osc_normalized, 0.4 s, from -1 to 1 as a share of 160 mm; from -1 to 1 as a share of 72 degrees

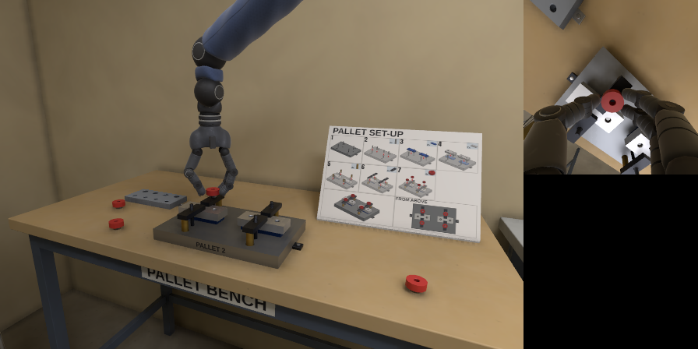R 659 -316 964, 0 0 -100, 38 -93 0, 35, tips 0 -29 177, 15 28 179, -15 29 178. Base. Camera -187 -543 1239, 96 10 -26, 10 -99 1

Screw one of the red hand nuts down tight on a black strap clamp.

[-0.004, -0.001, -0.003, -0.001, 0.000, 0.239, 0.80, 0.000, 0.032, -0.012, 0.000, -0.024, -0.013, 0.000, -0.021, -0.008, 0.000, 0.000, 0.000]
